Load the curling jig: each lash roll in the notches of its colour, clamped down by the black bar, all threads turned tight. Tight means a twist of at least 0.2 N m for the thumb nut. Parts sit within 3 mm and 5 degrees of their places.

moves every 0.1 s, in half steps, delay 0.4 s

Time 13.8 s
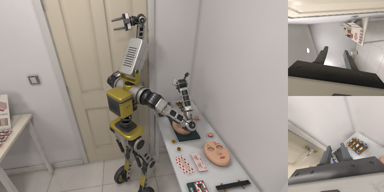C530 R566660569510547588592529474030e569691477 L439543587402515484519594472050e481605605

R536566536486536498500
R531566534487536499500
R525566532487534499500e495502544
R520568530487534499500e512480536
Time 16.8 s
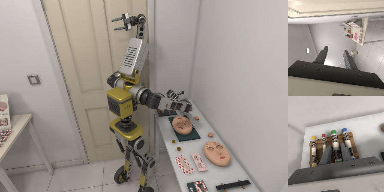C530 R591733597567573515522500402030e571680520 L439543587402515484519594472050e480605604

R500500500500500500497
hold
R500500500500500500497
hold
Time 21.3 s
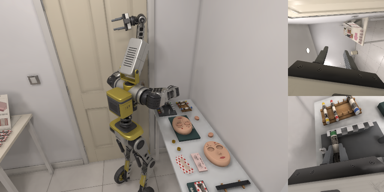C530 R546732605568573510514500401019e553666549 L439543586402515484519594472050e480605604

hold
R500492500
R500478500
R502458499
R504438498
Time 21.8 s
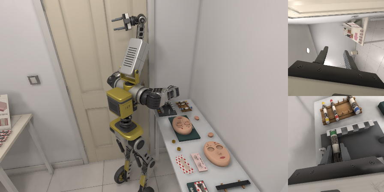C530 R546733605568573510514500401027e553667549 L439543587402514484519594472050e480605604

R524436489
R554452474498498501500
R581472461498496501500
R590486457500496500500
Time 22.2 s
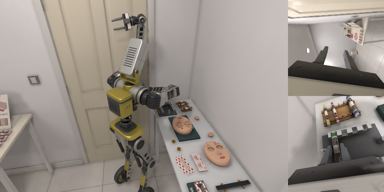C530 R546728605568573510514500401027e554664549 L439543587402515484519594472050e480605604

R590498457500496500500
R589506458498496501500
R585512460498496501500
R578516463500496500500e533494441
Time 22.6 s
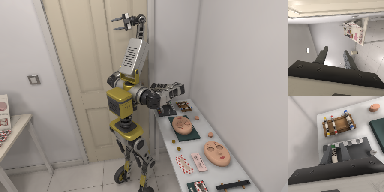C530 R556718601567573511516500401027e563657542 L439543587402515484519594472050e480605604

R563522470e524498452
R549526478501498502500e517500464
R533528485e508510479
R518524492e504508489
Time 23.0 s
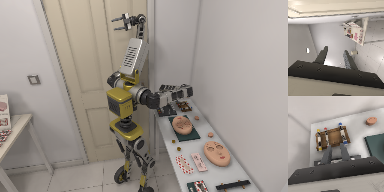C530 R577719590567573513519500402027e576654524 L439543587402515484519594472050e481605605

R506518495e501508497
R502508499
hold
hold
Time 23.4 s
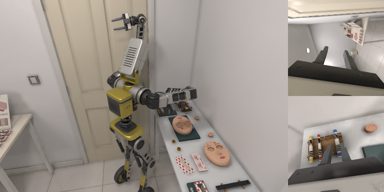C530 R586724586566574514521500402027e578655519 L439543587402515484519594472050e481605605

hold
hold
R509512500500498500500
R520522504
R527528506499498498500
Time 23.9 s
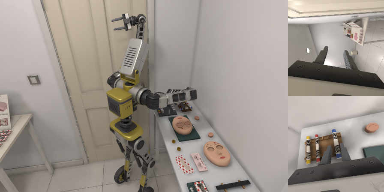C530 R587726586566574514520500402027e578656518 L439543587402515484519594472050e480605604

R525530506
R524528505
R520524504
R512512503
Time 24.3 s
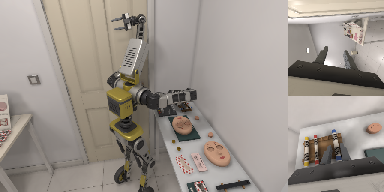C530 R590729586566574514521500402027e578657518 L439543587402515484519594472050e480605604

hold
R500500500
hold
R500500500500500500497
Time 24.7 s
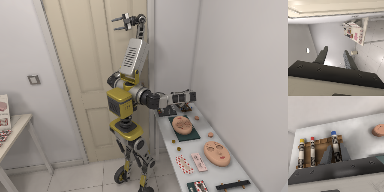C530 R594735587566573514522500402027e578660519 L439543587402515484519594472050e480605604

hold
R500500500500500500497
hold
R500500500500500500497
hold
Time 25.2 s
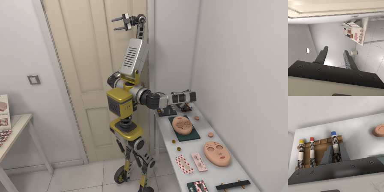C530 R595735587566573515522500402024e578660519 L439543587402515484519594472050e480605604

R500500500500500500497
hold
R500500500500500500497
hold
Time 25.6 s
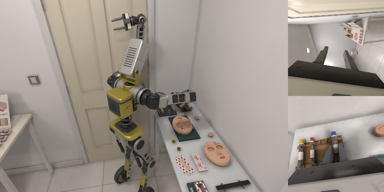C530 R595735587566573515522500402018e578660519 L439543587402515484519594472050e480605604

R500498500
R498486501500500500497
R498468501
R488446503
R474432505
R445438509500502500500e494466520
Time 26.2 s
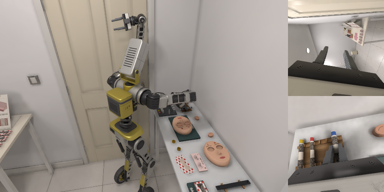C530 R594734587566573515522500402016e578660519 L439543587402515484519594472050e480605604

R421452514500504500500
R405468518500506500500
R401482518
R399492519500504500500
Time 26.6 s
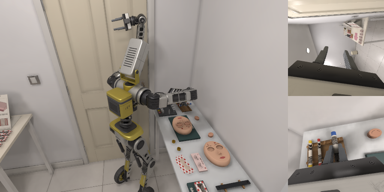C530 R590723588566573515522500402016e579655518 L439543587402515484519594472050e480605604

R399500519500506500500
R407506517
R417514515500504500500e453506556
R437524511e458494547
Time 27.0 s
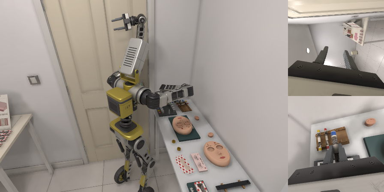C530 R567716593567573513518500402016e572654531 L439543587402515484519594472050e481605605

R458530508500502500500e465500535
R480532505e480514518
R494526501
R502514499
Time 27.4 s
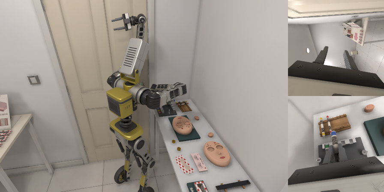C530 R551718596567573511515500401016e565656540 L439543587402515484519594472050e481605605

hold
hold
hold
hold
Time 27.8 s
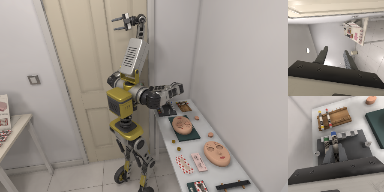C530 R547724596567573510515500401016e560658545 L439543587402515484519594472050e480605604

R500510500
R500522500
R500528500
R501526502
R501524502
R500520500
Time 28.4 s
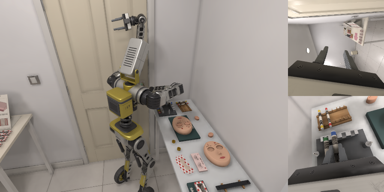C530 R547726596567573510515500401016e560658545 L439543587402515484519594472050e480605604

R500512500
hold
hold
hold
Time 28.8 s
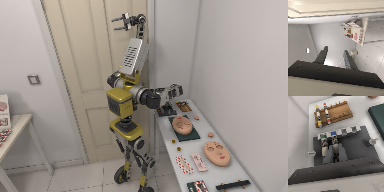C530 R548732596567573510515500401016e558662545 L439543587402515484519594472050e480605604

R500502500498500501508
hold
hold
hold
R498492501
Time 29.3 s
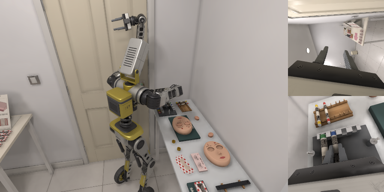C530 R548732596567573510515500401020e558662546 L439543587402515484519594472050e481605604

R500478500
R503458501
R506436504
R526436515502498499500
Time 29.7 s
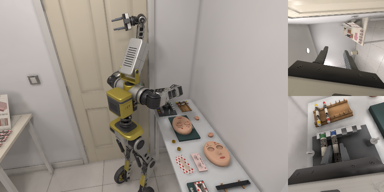C530 R548732596567574509515499401024e558662546 L439543587402515484519594472050e480605604

R559454533501496497500
R582478547501494497500
R592494553501494497500
R588506550501494497500
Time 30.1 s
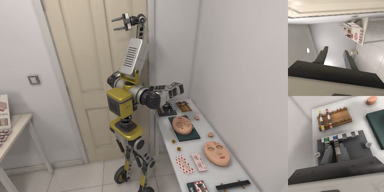C530 R550720598567573510515500401024e561656544 L439543587402515484519594472050e480605604

R579516546500494496500
R565526537
R548534529501496497500
R533532520
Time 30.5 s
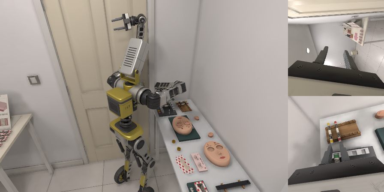C530 R568718608568572513519500402024e564653542 L439543587402515484519594472050e480605604

R516530511
R504520505
R500510500
hold
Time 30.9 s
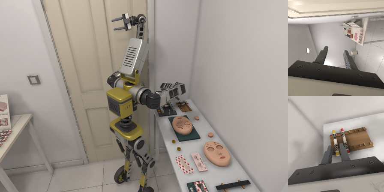C530 R579724614569571515522500402024e562658543 L439543587402515484519594472050e480605604

hold
hold
hold
R510510502
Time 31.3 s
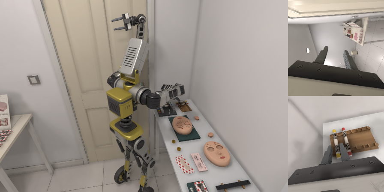C530 R580727615569571515522500402024e561659543 L439543587402515484519594472050e480605604

R520520504
R527528506
R527528507
R527526506
R521522504
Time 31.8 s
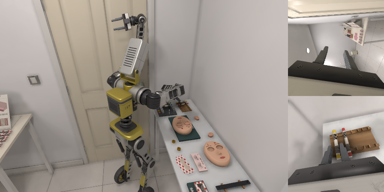C530 R581728615569571515522500402024e561660543 L439543587402515484519594472050e480605604

R512514503
hold
hold
hold
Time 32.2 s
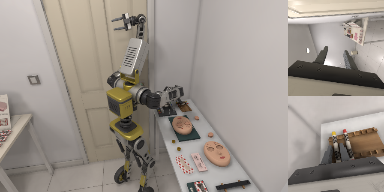C530 R587734616569571515522500402024e560664544 L439543587402515484519594472050e480605604

R500500500500500500497
hold
R500500500500500500497
R499500498500500500497
R499500498500500500497
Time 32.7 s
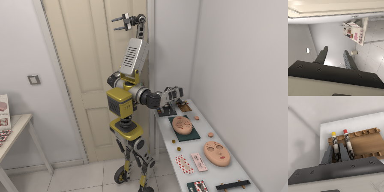C530 R588735617569571515522500402024e559665544 L439543587402515484519594472050e480605604

R500498500500500500497
R501498502500500500497
R500500500500500500497
R500500500500500500497
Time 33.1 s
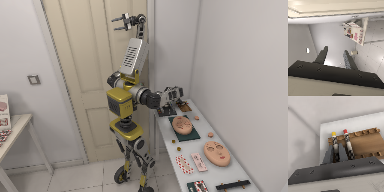C530 R588735617569571515522500402018e559665544 L439543587402515484519594472050e480605604

hold
R500492500500500500497
R498478501
R494456496e514466496
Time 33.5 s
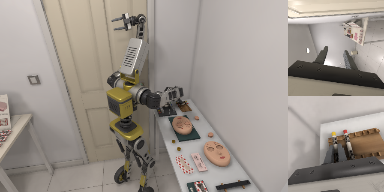C530 R588735617569571515522500402013e560665544 L439543587402515484519594472050e480605604

R486436489
R469432474500502500500
R444442459500504500500
R427458445500506500500
